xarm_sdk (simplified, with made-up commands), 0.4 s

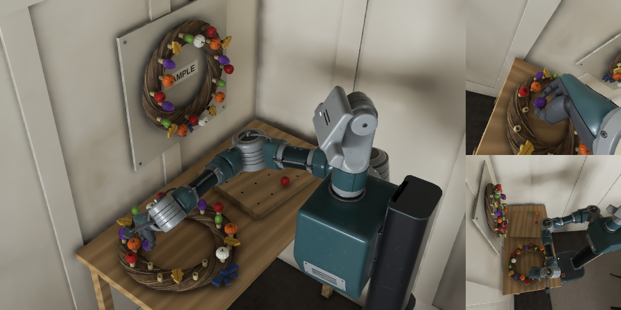R 546 136 143, 3 -1 -100, 94 -35 3, 13, tips 15 28 124, 15 67 125, 7 44 66, -10 42 58, -22 41 53. Base. Camera -247 903 1317, 43 -65 -62, -83 -56 0
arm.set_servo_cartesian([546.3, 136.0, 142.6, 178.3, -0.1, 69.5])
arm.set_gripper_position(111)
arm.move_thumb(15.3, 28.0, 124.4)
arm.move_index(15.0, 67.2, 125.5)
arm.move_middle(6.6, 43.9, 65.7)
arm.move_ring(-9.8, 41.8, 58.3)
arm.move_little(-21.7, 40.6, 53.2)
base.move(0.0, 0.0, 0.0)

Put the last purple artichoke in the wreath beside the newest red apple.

arm.set_servo_cartesian([546.9, 135.6, 136.5, 178.3, -0.3, 69.5])
arm.set_gripper_position(0)
arm.move_thumb(15.3, 33.4, 123.0)
arm.move_index(16.3, 61.6, 124.3)
arm.move_middle(6.5, 43.9, 65.6)
arm.move_ring(-9.9, 41.1, 58.9)
arm.move_little(-21.0, 40.4, 54.0)
base.move(0.1, 0.0, 0.0)
